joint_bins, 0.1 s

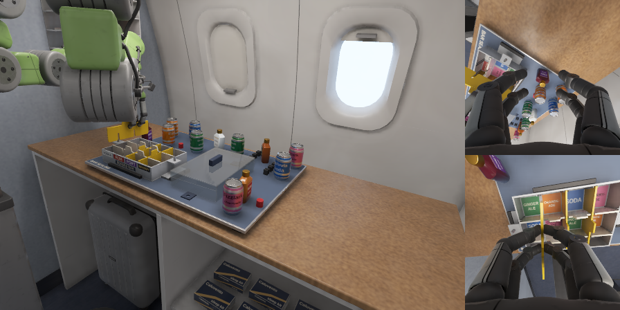R joints -46 -3 81 30 131 135 -88, 403 151 157, 0 4 -100, -10 -99 -4, 0, tips 18 -6 146, 18 6 146, -18 6 145, -18 -6 145. L joints 23 -16 90 47 116 165 -58, 481 322 221, 10 -14 -98, 82 57 0, 49, tips 18 33 146, 18 -33 146, -18 -33 146, -18 33 146. Torso joints 751. Base. Camera -196 -629 435, 79 48 -38, 54 -84 5

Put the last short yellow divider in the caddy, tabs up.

128 131 123 127 131 124 125 0 128 128 128 128 128 128 128 128 128 128 128 128 128 128 128 128 128 128 128 101 128 128 128 128 128 128 128 128 128 128 128 128 128 128 128 128
